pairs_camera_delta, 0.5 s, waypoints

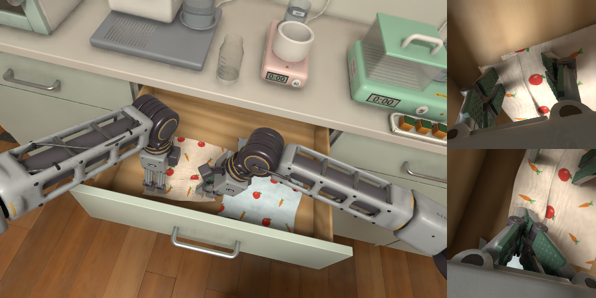R -43 107 699, -51 44 74, 8 -83 55, 0. L -164 67 717, -13 54 83, 20 -81 56, 71. Camera 1354, 13 -54 -83

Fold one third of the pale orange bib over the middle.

R: position x=-6 y=+23 z=-10 rotation rx=-0.9 ry=+2.4 rz=+3.6 | L: position x=-3 y=+4 z=+14 rotation rx=+0.4 ry=+0.1 rz=+0.0 grip=+40
